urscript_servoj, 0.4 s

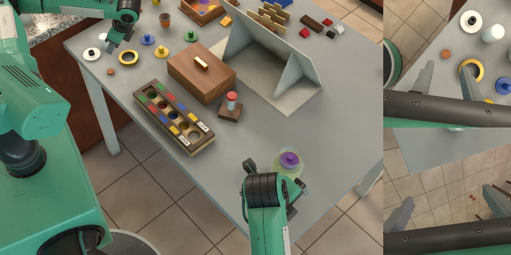R joints 65 51 -51 125 -116 102 -43, 548 -243 1098, 42 1 -91, 88 24 41, 110. L joints 79 88 -86 116 79 -107 -18, 375 561 998, -30 30 -90, 70 71 0, 42. Torso joints 677. Base. Camera 179 -531 2085, 22 51 -83, 90 -43 -2
servoj([1.1348, 0.8982, -0.8930, 2.1893, -2.0208, 1.7856, -0.7541]) # right
rq_move(0) # right
servoj([1.3733, 1.5432, -1.5074, 2.0201, 1.3741, -1.8725, -0.3074]) # left
rq_move(158) # left
set_torso([0.677])
set_base([0.000, 0.000, 0.0000])

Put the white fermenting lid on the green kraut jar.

servoj([1.1350, 0.8976, -0.8935, 2.1883, -2.0214, 1.7859, -0.7544]) # right
servoj([1.2879, 1.7169, -1.5467, 2.0253, 1.1847, -1.6473, -0.7513]) # left
